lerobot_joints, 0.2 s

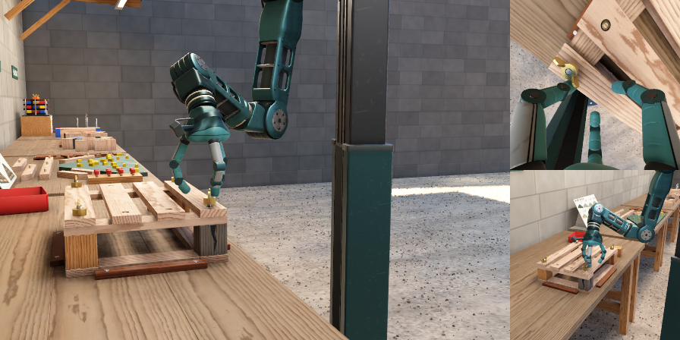R joints -47 5 116 39 -103 122, 256 285 136, 0 1 -100, 50 -87 0, 62, tips 0 -41 153, 33 19 153, -33 19 153. Torso joints 813. Base. Camera 173 1365 306, -2 -99 -13, -100 2 0
{"j1.pos": -46.7, "j2.pos": 5.2, "j3.pos": 115.9, "j4.pos": 39.3, "j5.pos": -103.4, "j6.pos": 122.5, "grip.pos": 42, "thumb_x.pos": 0.0, "thumb_y.pos": -41.3, "thumb_z.pos": 153.4, "index_x.pos": 33.1, "index_y.pos": 19.1, "index_z.pos": 152.5, "middle_x.pos": -33.1, "middle_y.pos": 19.1, "middle_z.pos": 152.5, "t1.pos": 812.9, "forward.pos": 0.0, "left.pos": 0.0, "turn_left.pos": 0.0}

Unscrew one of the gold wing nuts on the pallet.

{"j1.pos": -46.2, "j2.pos": 9.8, "j3.pos": 109.9, "j4.pos": 39.0, "j5.pos": -102.7, "j6.pos": 121.2, "grip.pos": 41, "thumb_x.pos": 0.0, "thumb_y.pos": -38.4, "thumb_z.pos": 152.3, "index_x.pos": 33.2, "index_y.pos": 19.6, "index_z.pos": 152.6, "middle_x.pos": -33.2, "middle_y.pos": 19.5, "middle_z.pos": 152.6, "t1.pos": 812.9, "forward.pos": 0.2, "left.pos": 0.0, "turn_left.pos": 0.0}
